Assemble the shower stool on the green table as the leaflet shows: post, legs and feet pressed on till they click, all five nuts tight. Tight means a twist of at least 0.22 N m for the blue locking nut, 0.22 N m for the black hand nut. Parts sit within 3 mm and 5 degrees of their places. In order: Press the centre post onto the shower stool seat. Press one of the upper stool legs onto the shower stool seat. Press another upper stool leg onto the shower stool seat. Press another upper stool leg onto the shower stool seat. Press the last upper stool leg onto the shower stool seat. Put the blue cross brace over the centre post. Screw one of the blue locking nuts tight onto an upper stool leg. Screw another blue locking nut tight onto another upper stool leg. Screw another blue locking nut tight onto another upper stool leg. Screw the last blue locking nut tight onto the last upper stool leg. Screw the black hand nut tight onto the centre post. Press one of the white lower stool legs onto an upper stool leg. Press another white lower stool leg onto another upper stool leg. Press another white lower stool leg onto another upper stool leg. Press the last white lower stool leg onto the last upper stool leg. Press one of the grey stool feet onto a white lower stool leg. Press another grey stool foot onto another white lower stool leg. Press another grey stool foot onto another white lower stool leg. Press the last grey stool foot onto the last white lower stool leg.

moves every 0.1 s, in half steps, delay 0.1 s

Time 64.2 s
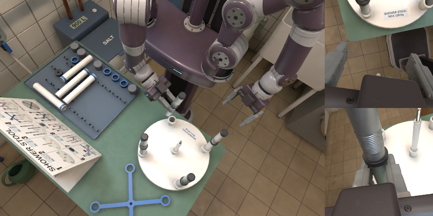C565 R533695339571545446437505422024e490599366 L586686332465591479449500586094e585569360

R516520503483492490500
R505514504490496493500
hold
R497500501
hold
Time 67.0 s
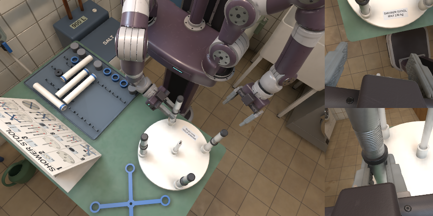C565 R535711339576534445442499419024e489625356 L586686333465591479449500586094e587569359

R499494502
R499488502
R499486502
hold
hold
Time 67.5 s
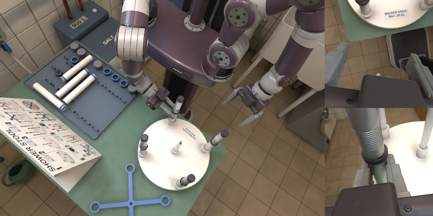C565 R535710339576535446442500419024e489623357 L586686332465591479449500586094e587569359

hold
R498502504
R498508504
hold
hold
hold
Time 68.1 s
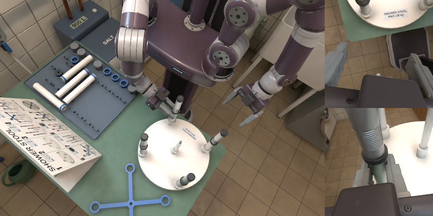C565 R535711339576534445442499419024e489625356 L586686332465591479449500586094e587568359

R499500502500500500513 L499498502500500500460
L499498502500500500460
R499500502 L499500502500500500460
hold
hold
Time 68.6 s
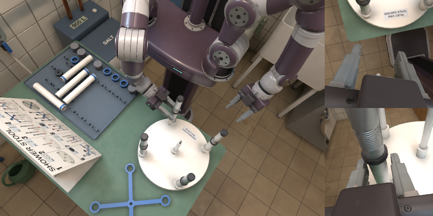C565 R535712339576534445442499419037e489625356 L586686332465591479449500586043e587569359

hold
R489498510 L497498492500502500500
R471494522 L499502473503506499500
R453492532502502501500 L497506448504508500500
R444494537508504508500 L491510426504510500500
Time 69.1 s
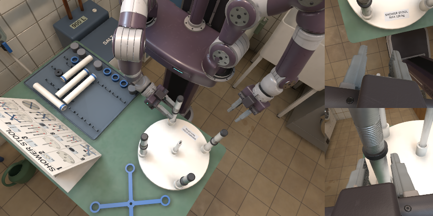C565 R533711341576534445442499419037e486625357 L586687329465592481451499587037e588569357

R435500539513508515500 L489512412505512498500
R427508542520514520500 L486512404505514498500
R421514546523516523500 L481514400503514499500
R418518547524516526500 L476516400503512499500
R415520548525516527500 L469518401502512496500
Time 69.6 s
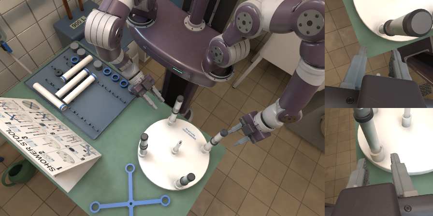C565 R515712352565551444434501425037e468618364 L583691306464593491461494592037e589574338

R416522546525516527500 L464518403502510496500
R415524548525516527500 L458518407501510498500
R414524552525518527500 L453518409501510498500
R411522553525518527500e454474541 L447520413502510496500e483524464
R410520556526518525500 L441520415502510496500e461546444
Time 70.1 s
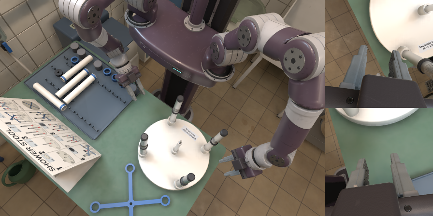C565 R495718363545573449425500434037e454610375 L574696283466594498470491595037e583584320

R407518562526518525500 L435522419502510496500e461548445
R407516566527518523500 L434522423500510496500e455550449
R407514573528520521500 L429526429500508496500e452554455
R408508575528520521500 L423526436500508496500e451556459
R410506580528520521500 L418528444499510493500e442556463
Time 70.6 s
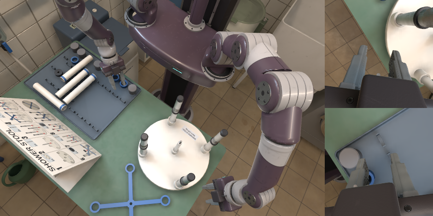C565 R469723380518591464414497449037e442604390 L556703260471596504479489597037e571598306

R411502583527520518500 L411532454498508490500
R413496584528520517500 L408536466498508490500
R415492585526520516500 L404536480498508490500
R417486584525522513500 L405538493497506488500
R419482585525522509500 L405542506495506487500
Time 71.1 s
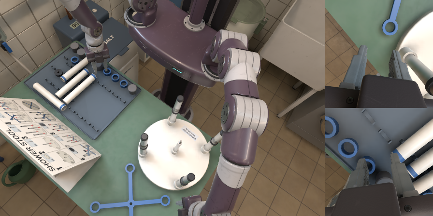C565 R446723401499599483407493464037e437598408 L532712249480598507487490599037e555613298

R420478576521524503500 L409546517495506487500
R424474567514524498500 L413552525495504487500
R437476553510520493500 L423558525493504486500
R453480538506516492500 L438562523492504488500
R469484521502512495500 L454556519493504490500
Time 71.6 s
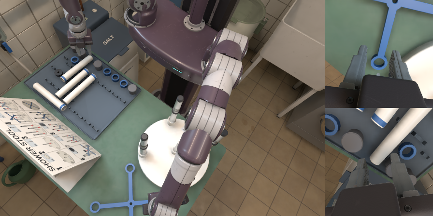C565 R427718420497600499402497482037e436592422 L509725253494600504490495599037e536626301

R483488508 L472546514494502493500
L488528508495502496500
L498512504
hold
L502500501
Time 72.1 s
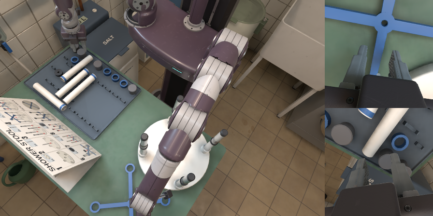C565 R422716422500600500401500487037e435590424 L502735256500600500493500600037e530635303

hold
hold
hold
R504498502
R505498502 L501496503
hold
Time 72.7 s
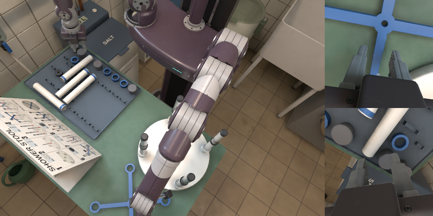C565 R423716422500600500401500487037e435590424 L502736256500600500493500600037e530635303

hold
L504498502
hold
L502500501
L502508501
L501518503
L501526503500498500500
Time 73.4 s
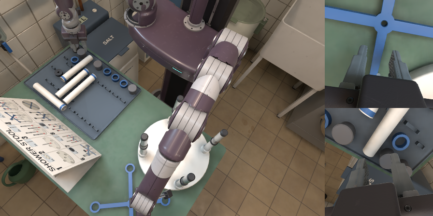C565 R423716423500600500401500487037e435590424 L502736256500600500493500600037e530636303

L502528501
L504524502500500500500
L502516501
L502508501
hold
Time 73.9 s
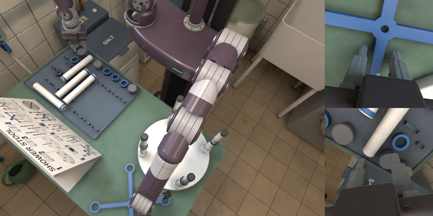C565 R423716423500600500401500487037e435590424 L502743256500600501492499600037e529642303

hold
hold
L502498501500500500463
hold
hold
hold
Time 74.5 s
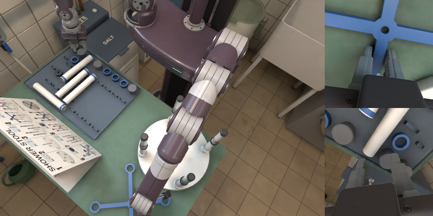C565 R423716423500600500401500487037e435590424 L502743256500600501492500600015e530643303

hold
hold
L502486501
L502464501
L502444501
L505432502500502500500
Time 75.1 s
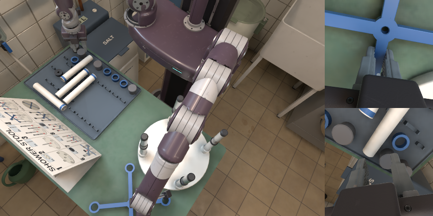C565 R423716422500600500401500487037e435590424 L502739256500600500492500600015e529639303

L511418500501506498500
L519402497501506498500
L525394498499506497500
L531392498499508497500
L535394500499506497500
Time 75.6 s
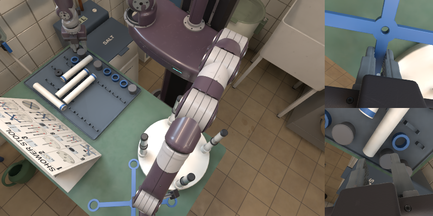C565 R423716423500600500401500487037e435590424 L506715255501600499497501600015e532619305

L539396500496506498500
L540398503496504498500
L545398507496504498500
L547400512496502498500
L550402520496502498500
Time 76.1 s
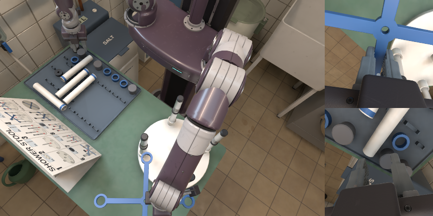C565 R423716423500600500401500487037e435590424 L516689256502600495502505600015e540597311

L554408532496500498500
L554416546
L555430564503496499500
L554446581505496498500
L552462591508496497500
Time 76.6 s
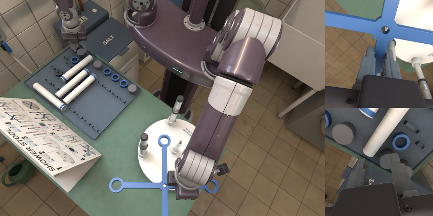C565 R423716423500600500401500487037e435590424 L528669265502600492501508600015e550578326

L549474598510494498500
L547486602511494500500
L544496603510494502500
L543506600508494501500
L540514597506494501500
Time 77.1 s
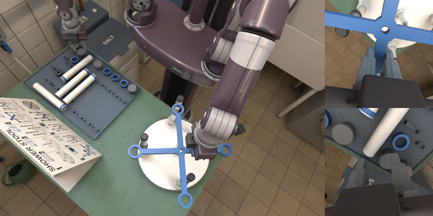C565 R423716423500600500401500487037e435590424 L541664293503600499496501600015e558566344

L533524580505494502500
L520532553502494505500
L512528527
L507514510
hold
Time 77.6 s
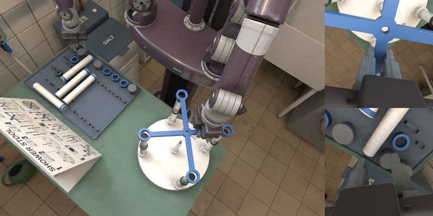C565 R423716423500600500401500487037e435590424 L547670308500600501492499600015e563564353

hold
hold
L501508503
L501516503499500502500
L501522503
L502522501
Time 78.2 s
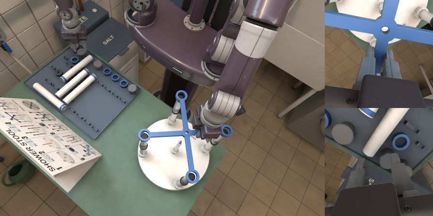C565 R423716423500600500401500487037e435590424 L547672308500600501492499600015e562564352

L502524501
L504530502
L504546502e486514461
L502558501e481522450
L500562500e481528450
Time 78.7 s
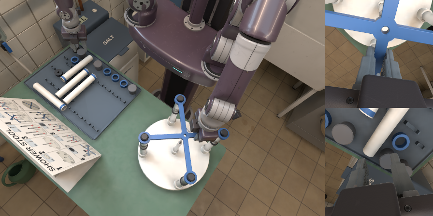C565 R423716423500600500401500487037e435590424 L547681308500600501492499600015e560567345

L500556500e484528456
L501544503e489524467
L503532503e492518474
L503532503e493520477
L502534501e491522472
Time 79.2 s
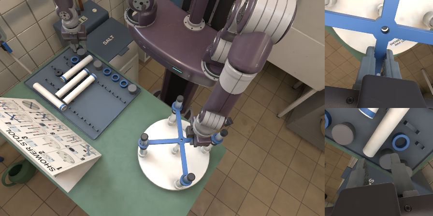C565 R423716422500600500401500487037e435590424 L547694308500600501492499600015e556574334

L502530501e492520474
L502522501
L502512501
hold
hold
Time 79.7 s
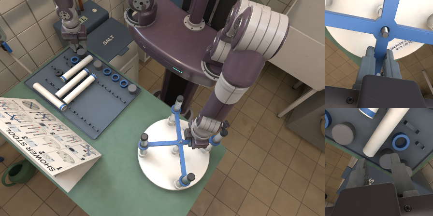C565 R423716423500600500401500487037e435590424 L547702308500600501492499600015e554578329

hold
L502504501500500500521
hold
hold
hold
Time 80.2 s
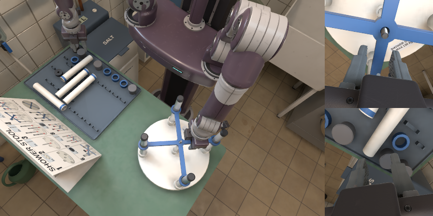C565 R423716423500600500401500487037e435590424 L547702308500600501492499600036e554579328

L503494503
L503476503
L502454501
L502440501
L504432502
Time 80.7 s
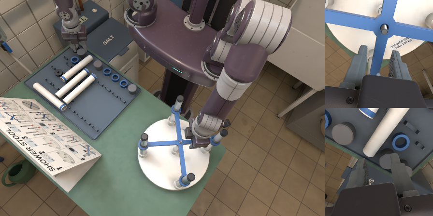C565 R423716422500600500401500487037e435590424 L547699308500600500492500600036e555575332

L507422499500498500500
L510414498
L510422498
L507442499
L504468500
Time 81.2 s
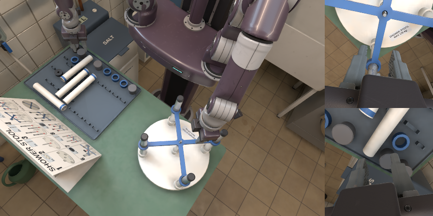C565 R423716423500600500401500487037e435590424 L548678308500600500491500600036e561565348

hold
L503498499500500500500
hold
L502498501
R502492501 L501492503
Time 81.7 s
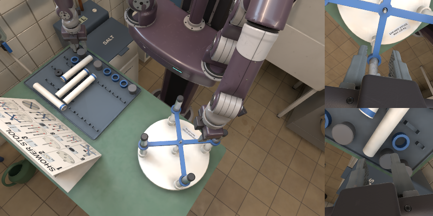C565 R423716423500600500401500487037e435590424 L548674307500600500491500600036e562564351

R502480501e502482501 L502480501e500480500
R502466501e498466499 L502466501e499464497
R502454501e498456499 L502456501e499454497
R502446501e504448500 L502448501e502452505
R502442501e506446501 L504444502e501452507
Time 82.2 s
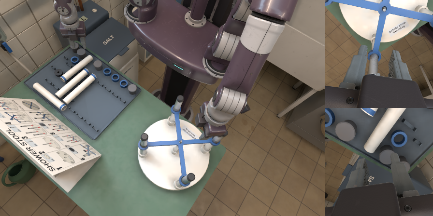C565 R423711423500600500401500487037e435584424 L548668308500600500491500600036e562557351

R502446501e504448500 L504446502e500452504
R502450501e502452501 L502450501e500452500
R502454501e498456499 L502454501e499454497
R502454501e498454499 L502456501e499454497
R502454501e498454499 L502454501e498454499
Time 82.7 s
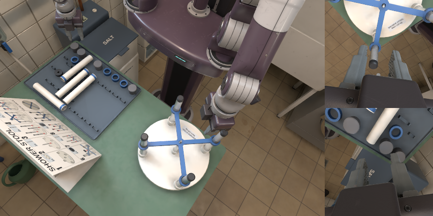C565 R423697423500600500401500487037e436570424 L548654308500600500491500600036e563545353

R502452501e500454500 L502452501e500454500
R502452501e500454500 L502454501e500456500
R502456501e498456499 L502456501e499456497
R502462501e494462499 L502462501e498458495
R502470501e492470499 L503472499e498462490
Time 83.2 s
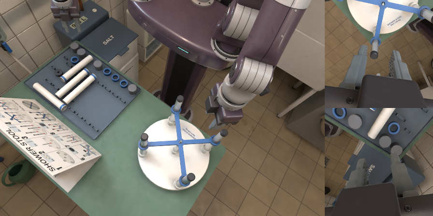C565 R423685423500600500401500487037e436558424 L548642308500600500491500600036e563532352

R502482501e496482500 L503484499e499478493
hold
hold
hold
hold
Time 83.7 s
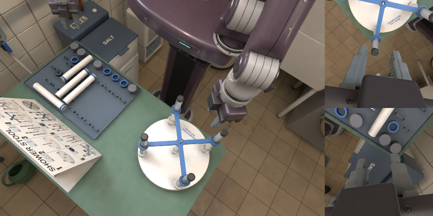C565 R423680423500600500401500487037e435554424 L548638307500600500491500600036e562528351

hold
B500504500
B498513500
B497526500
B495539500
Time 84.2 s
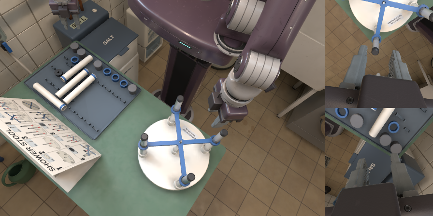C565 R424681422500600500401500487037e437554423 L549637307500600500492500600036e564528350

B494549500
B493557500
B492562500
B492564499
B492563499
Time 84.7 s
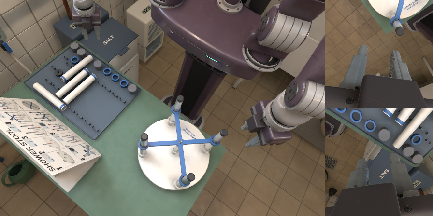C565 R448680408500600500401500487037e460554409 L574638293500600500491500600036e587528336

B493557500
R499500502 L498498504 B494550500
B495540500
B497529500
B498515500
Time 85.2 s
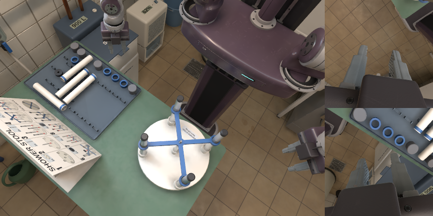C565 R473680393499600500401499487037e485554395 L599638278499600500492500600036e612528322

hold
hold
hold
hold
hold
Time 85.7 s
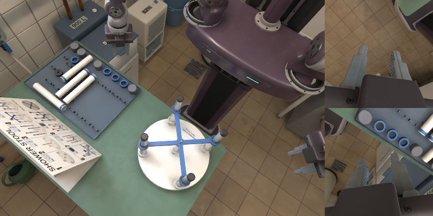C565 R475681393500600500401500487037e488554393 L600637277500600500492500600036e615527320

hold
hold
hold
hold
hold
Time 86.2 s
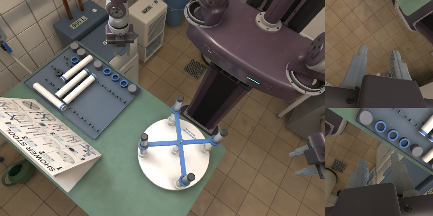C565 R476680392500600500401500487037e488554393 L601637277500600500492500600036e615528320

R499510493498504495513 L497520501497502497500
R496526483494506489500 L492546499495504491500
R494552478494508489500 L485572495493508490500
R492576479498506495500 L477588497492510494500
R493594490504502502500 L473600501493512501500
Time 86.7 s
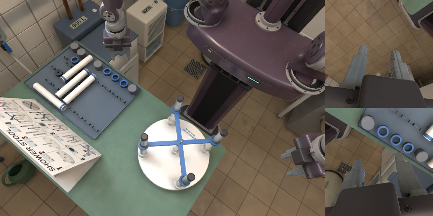C565 R475684390505600497401505490050e484561392 L600644277504600498494503600036e611531314

R498598504509496509500 L471604507495512507500
R502600514512492512500 L469604515495512515500
R503598519511490514500 L468602519497512523500
R503594519504488511500 L469602517495512526500
R504586515497486507500 L469604515494512528500
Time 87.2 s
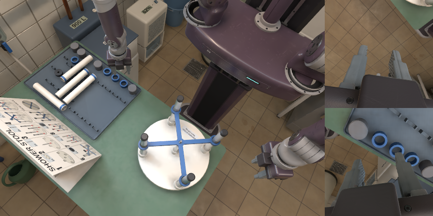C565 R474710390502600504401503488050e474586388 L592671278499600493504507600036e599548295

R503570508492488503500 L468602514496512533500
R503550503492490499500 L466596513502512536500
R504524502 L463586514507510538500
R503506499497498501500 L463576514509510539500
L464566517512510538500
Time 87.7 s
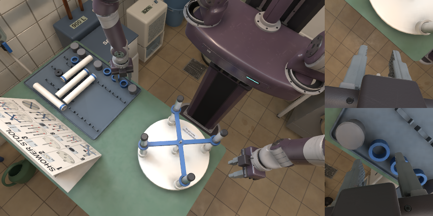C565 R474729392500600500402500478050e473602392 L582698282472596495513509599036e598577278

R502498501 L465562520514510537500
L468558519514510537500
L468554519512510536500
L466550518512508538500
L465548515510508537500
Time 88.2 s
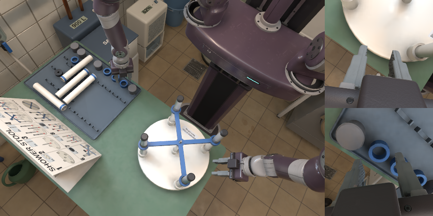C565 R474730392499600500402499478050e473603392 L571717287441580511521502598036e604603269

L468544514509508534500
L470536513508508532500
L475526511507506525500
L483516508505504518500
L492508503
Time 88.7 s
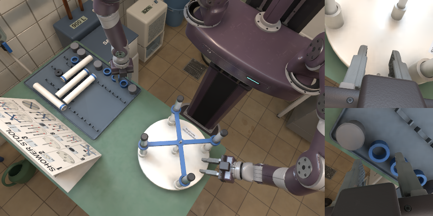C565 R474730392499600500402499478050e473603392 L562728291422558523528500596036e607626270

hold
L502498501
hold
R502500501
R501510503
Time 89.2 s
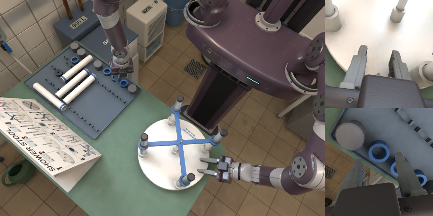C565 R474730392499600500402499478050e473603392 L561729291420555524528500596036e607629271

R501520503
R501530503
R502534501
R502530501
R502520501
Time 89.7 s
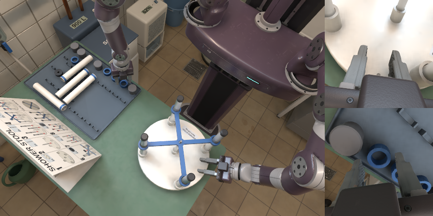C565 R474735392500600500402499478050e473609392 L561729291420555524528500596036e607629271

R502510501
hold
hold
hold
R500498500500500500460
R500498500500500500460
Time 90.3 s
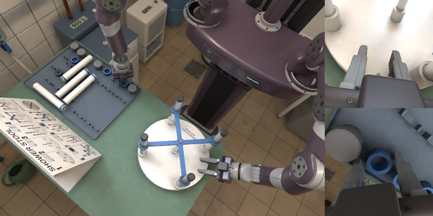C565 R474739392499600500402499478050e474612392 L561729291420555524528500596036e607629271

R502498501500500500460
hold
R502498501500500500460
R502498501500500500490
R502486501500500500490 L502504501
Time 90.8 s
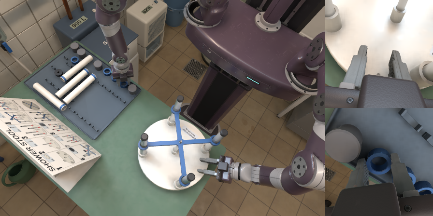C565 R474739392500600500402500478037e474612392 L561729291420555524528500596036e607629271

R502466501500500500490 L504514500
R503446499498490499500 L504520500
R506434492497474497500 L504518500
R513424480497454492500 L502514501
R521416463499436488500 L502512501500500500500
